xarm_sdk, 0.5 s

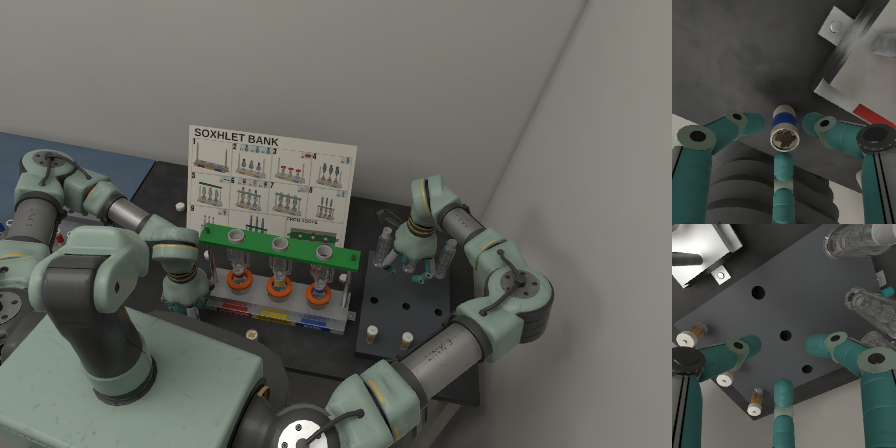R 556 -278 151, 0 1 -100, 64 -77 0, 44, tips 0 -30 146, 26 15 146, -26 15 146. L 330 147 51, 0 0 -100, 94 -35 0, 37, tips 0 26 146, 23 -14 147, -23 -13 147. Base. Camera -136 -253 1008, 66 14 -74, 32 -94 10
right.set_servo_cartesian([556.2, -278.4, 150.7, -179.8, -0.4, 39.7])
right.set_gripper_position(260)
right.move_thumb(0.0, -30.2, 146.2)
right.move_index(25.9, 14.5, 146.2)
right.move_middle(-25.5, 14.5, 146.1)
left.set_servo_cartesian([329.8, 147.3, 50.6, 179.8, 0.2, 69.6])
left.set_gripper_position(220)
left.move_thumb(0.0, 26.3, 146.4)
left.move_index(22.6, -13.5, 146.9)
left.move_middle(-22.7, -13.4, 146.8)
base.move(0.0, 0.0, 0.0)

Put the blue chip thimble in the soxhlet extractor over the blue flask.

right.set_servo_cartesian([556.1, -278.3, 150.9, -179.8, -0.4, 39.7])
right.move_thumb(0.0, -30.3, 146.2)
right.move_index(25.2, 14.7, 146.1)
right.move_middle(-25.7, 14.5, 146.1)
left.set_servo_cartesian([329.9, 147.3, 49.5, 179.7, 0.2, 69.6])
left.set_gripper_position(81)
left.move_thumb(0.0, 17.2, 145.9)
left.move_index(13.3, -7.8, 146.0)
left.move_middle(-13.6, -8.1, 146.0)
base.move(0.0, 0.1, 0.0)
